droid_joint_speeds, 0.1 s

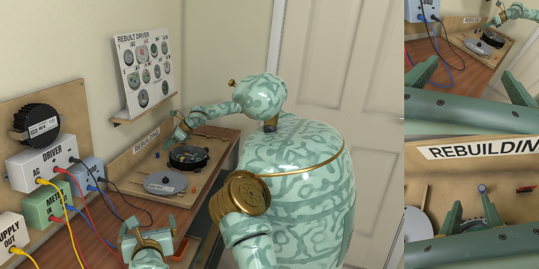R joints 113 51 -103 106 -128 53 27, 648 -192 87, 61 30 -73, 43 -90 -1, 34. L joints -40 34 61 144 -69 66 -71, 329 301 147, 63 -75 -19, -75 -66 10, 110. Torso joints 200. Base. Camera -96 767 677, 46 -79 -40, -86 -51 3

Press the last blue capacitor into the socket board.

[-0.04, -0.51, -0.03, -0.60, -0.17, 0.40, 0.35, 0.69, 0.00, -0.01, 0.01, 0.01, 0.00, 0.00, 0.00, 0.00, 0.000, 0.000, 0.000, 0.00]
